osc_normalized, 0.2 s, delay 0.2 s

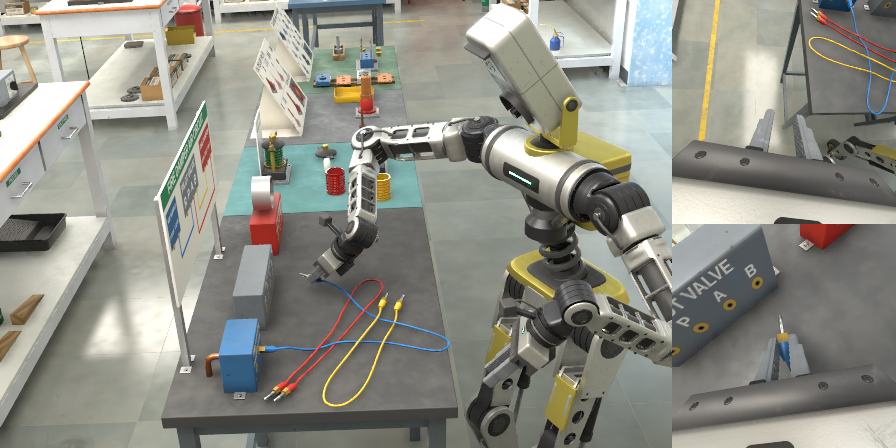R 450 -355 43, 36 -57 -73, -85 -53 0, 14. L 408 313 165, 49 -41 -77, -65 -76 -1, 28. Base. Camera 1141 1267 1088, -38 -81 -46, -89 45 -6

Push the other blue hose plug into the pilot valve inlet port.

[0.076, 0.074, 0.016, 0.004, 0.003, 0.206, 1.00, 0.000, 0.000, 0.000, 0.000, 0.000, 0.000, 0.49, 0.000, 0.000, 0.000]
